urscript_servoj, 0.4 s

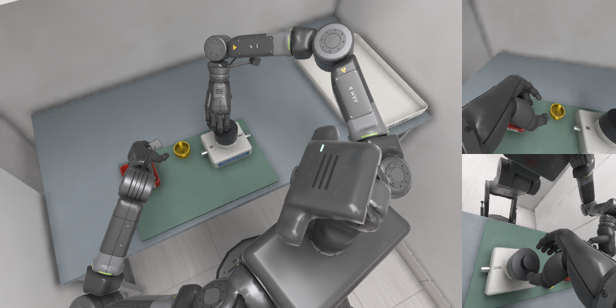R joints 114 23 -125 72 -25 84 72, 458 -108 1043, 0 0 -100, -76 65 0, 54, tips 15 13 124, 21 81 125, 4 81 125, -12 82 122, -27 84 110. L joints 49 47 -43 123 45 -70 86, 489 116 1039, 15 -63 -76, -97 -23 0, 19, tips 15 -23 124, 16 -70 125, 6 -43 75, -10 -40 66, -22 -39 60. Torso joints 323. Base. Camera 3 218 1825, 38 -30 -88, -62 -79 0
servoj([1.9878, 0.3970, -2.1750, 1.2538, -0.4329, 1.4682, 1.2526]) # right
rq_move(113) # right
set_thumb([0.015, 0.013, 0.124]) # right
set_index([0.021, 0.081, 0.125]) # right
set_middle([0.004, 0.081, 0.125]) # right
set_ring([-0.012, 0.082, 0.122]) # right
set_little([-0.027, 0.084, 0.110]) # right
servoj([0.8517, 0.8185, -0.7429, 2.1397, 0.7861, -1.2207, 1.4996]) # left
rq_move(205) # left
set_thumb([0.015, -0.023, 0.124]) # left
set_index([0.016, -0.070, 0.125]) # left
set_middle([0.006, -0.043, 0.075]) # left
set_ring([-0.010, -0.040, 0.066]) # left
set_little([-0.022, -0.039, 0.060]) # left
set_torso([0.323])
set_base([0.000, 0.000, 0.0000])

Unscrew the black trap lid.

servoj([1.9788, 0.4007, -2.1775, 1.2644, -0.4395, 1.4539, 1.2498]) # right
rq_move(124) # right
set_thumb([0.016, 0.016, 0.124]) # right
set_index([0.021, 0.079, 0.125]) # right
set_middle([0.004, 0.080, 0.125]) # right
set_ring([-0.012, 0.078, 0.122]) # right
set_little([-0.027, 0.080, 0.110]) # right
servoj([0.8530, 0.8191, -0.7421, 2.1427, 0.7874, -1.2236, 1.5013]) # left
set_thumb([0.014, -0.023, 0.124]) # left
set_index([0.015, -0.070, 0.125]) # left
set_middle([0.006, -0.044, 0.075]) # left
set_ring([-0.010, -0.041, 0.066]) # left
set_little([-0.021, -0.039, 0.060]) # left
set_base([0.000, 0.000, 0.0003])
